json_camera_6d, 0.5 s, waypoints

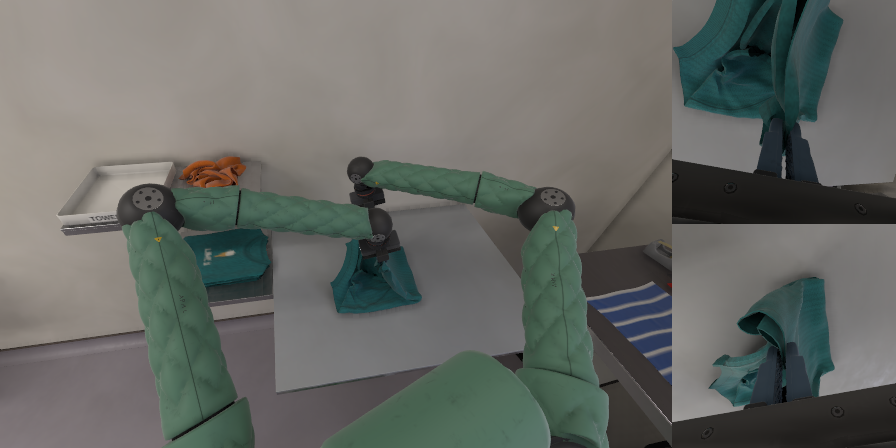R 128 -21 1107, 24 70 68, 96 -25 -8, 6. L 145 109 968, 21 51 83, 96 -26 -8, 6. Base. Camera 966, 2 -74 -67
{"right": {"position": [0.128, -0.021, 1.107], "rotation": [-0.117, -0.671, 0.732, 0.964, -0.253, -0.079], "gripper": 0.006}, "left": {"position": [0.145, 0.109, 0.968], "rotation": [-0.175, -0.818, 0.548, 0.962, -0.261, -0.082], "gripper": 0.006}, "base": [0.000, 0.000, 0.000]}

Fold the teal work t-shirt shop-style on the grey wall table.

{"right": {"position": [0.186, -0.053, 1.086], "rotation": [-0.116, -0.673, 0.730, 0.980, -0.195, -0.024], "gripper": 0.007}, "left": {"position": [0.203, 0.076, 0.947], "rotation": [-0.155, -0.823, 0.546, 0.979, -0.204, -0.029], "gripper": 0.007}, "base": [0.000, 0.000, 0.000]}
